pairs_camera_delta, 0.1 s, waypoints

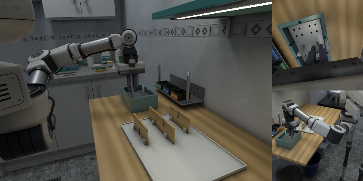R -17 -5 746, 5 94 33, -94 16 -30, 11. Camera 317, -5 -94 -33

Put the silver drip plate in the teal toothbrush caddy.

position x=+1 y=+28 z=+10 rotation rx=+0.1 ry=+0.0 rz=-0.1 grip=-11
